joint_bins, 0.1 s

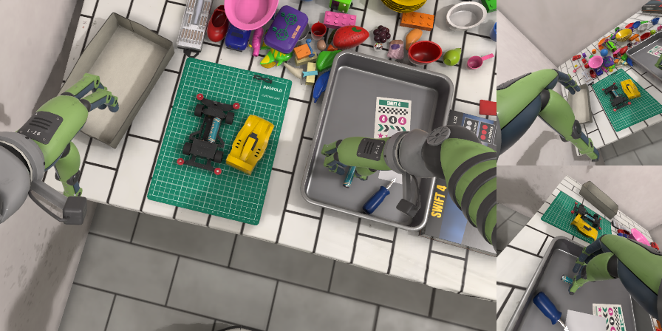R joints -11 59 -9 84 35 35 -103, 677 -58 589, -1 -8 -100, 17 98 -8, 26, tips 15 20 147, 23 62 144, 6 62 144. L joints 15 4 9 123 -46 18 27, 555 327 847, 0 0 -100, -100 0 0, 118, tips 15 27 141, 23 -110 144, 6 -110 144. Torso joints 268. Camera 454 86 1480, 21 5 -98, 24 -97 0

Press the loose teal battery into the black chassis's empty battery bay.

128 131 127 126 129 129 126 57 128 128 128 128 128 128 128 128 128 128 128 128 128 128 128 128 255 128 128 128 128 128 128 128 128 128 128
